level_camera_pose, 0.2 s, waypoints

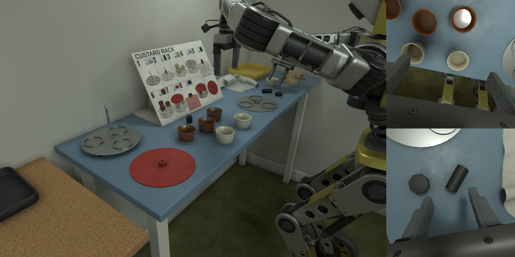R 424 393 1295, -36 92 -17, -75 -18 64, 51. L 119 236 916, 0 100 0, 62 0 79, 110. Base. Camera 463, 0 46 89, 100 0 0
R606598574464592483425482564051 L530559479500600500562500579110 B500500500

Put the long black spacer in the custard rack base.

R603599573453587483444486582057
